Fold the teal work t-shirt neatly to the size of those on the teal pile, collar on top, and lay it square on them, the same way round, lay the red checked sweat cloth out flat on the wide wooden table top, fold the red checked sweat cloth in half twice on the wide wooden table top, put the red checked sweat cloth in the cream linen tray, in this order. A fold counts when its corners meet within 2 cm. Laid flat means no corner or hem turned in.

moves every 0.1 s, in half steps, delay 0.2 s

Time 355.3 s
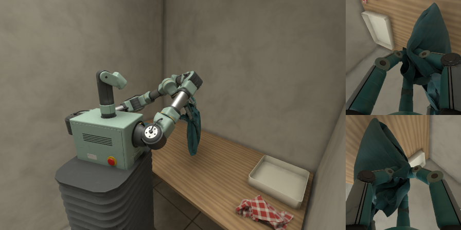C521 R543592528559580487578440483005t500485645i509503642m493504642e527535468 L532592477559580487422560516016t500527644i506507646m494510646e441580506

B509505484
B509504485
B509504486
B508504487
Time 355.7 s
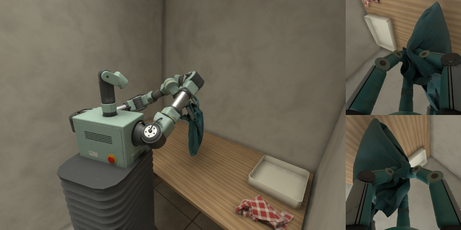C521 R548592527558580485577440480005t500485645i509503642m493504642e529535468 L534592477558580485423560520016t500527644i506507646m494510646e445580510

B508504487
B507503488
B507503490
B505502492
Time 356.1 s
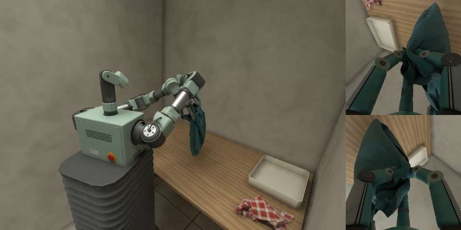C521 R551591526558580482576440477005t500485645i509503642m493504642e530535468 L536591476558580482424560523016t500527644i506507646m494510646e448580513

B505502492
B504502493
B503502495
B502501497
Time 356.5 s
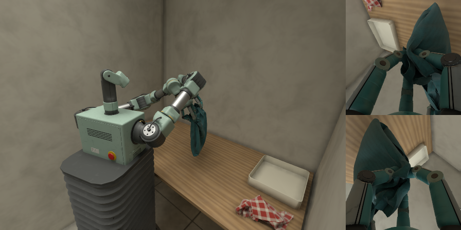C521 R553591525557580481576440475005t500485645i509503642m493504642e531535467 L537592476557580481424560525016t500527644i506507646m494510645e450580515

hold
hold
hold
B497495509
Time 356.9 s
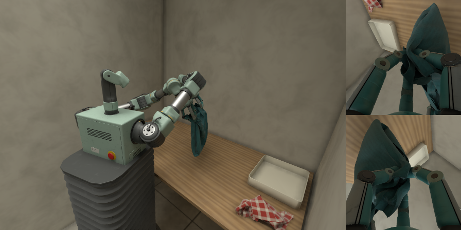C521 R554591525557580481575440474005t500485645i509503642m493504642e532535467 L537591475557580481424560525016t500527644i506507646m494510645e451580516

B494490519
hold
hold
hold
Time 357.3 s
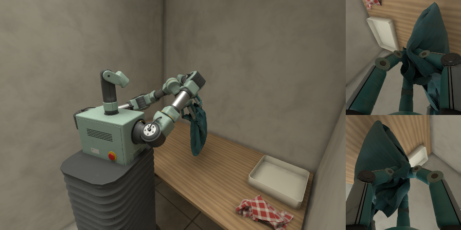C521 R552591527558580482576439477005t500485645i509503642m493504642e532535468 L537591477558580482424561523016t500527644i506507646m494510645e450580515

hold
hold
hold
hold
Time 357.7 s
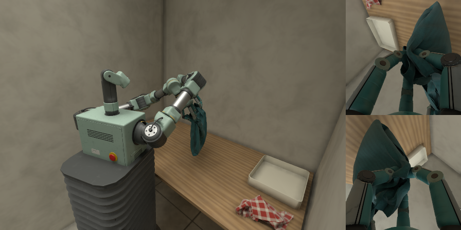C521 R552591527558580482576440477005t500485645i509503642m493504642e532535469 L537591477558580483424560523016t500527644i506507646m494510645e450580514

hold
L497498500
hold
hold
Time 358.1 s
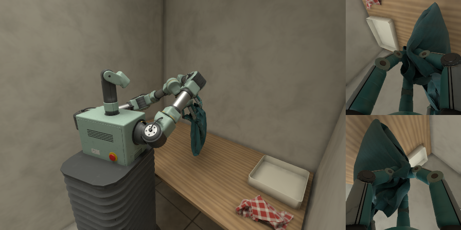C521 R552591527558580482576440477005t500485645i509503642m493504642e532535469 L537591477558580483424560523016t500527644i505507646m494510645e450580514

hold
hold
hold
hold
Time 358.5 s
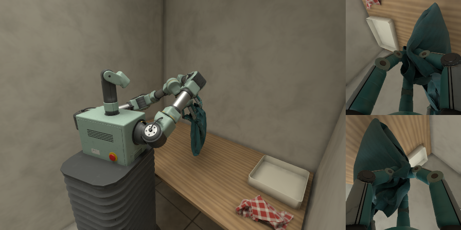C521 R552591527558580483576440477005t500485645i509503642m493504642e532535469 L537591477558580483424560523016t500527644i505507646m494510645e449580514

hold
hold
hold
E507499
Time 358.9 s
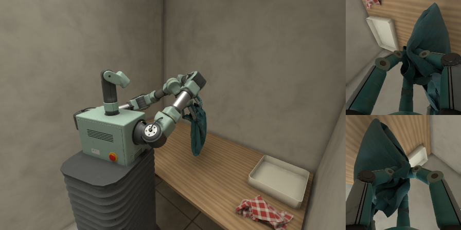C521 R552591527558580482576440477005t500485645i509503642m493504642e532535469 L537591477558580483424560523016t500527644i505507646m494510645e449580514

E528497
E560494
E595490
E623486
